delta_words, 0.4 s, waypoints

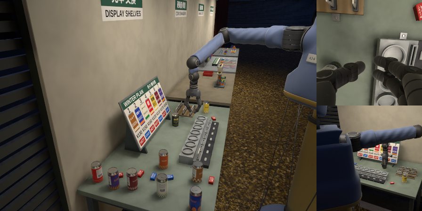R 255 675 1544, 2 100 -1, 94 -2 -34, 15, tips 0 -20 176, 15 18 178, -15 18 178. Base. Camera 797, -1 38 92, 100 1 0

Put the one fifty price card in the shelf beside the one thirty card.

R right 11 down 28 away 156 tipaway 1 tipleft 1t500500500i500500500m500500500 B500500500
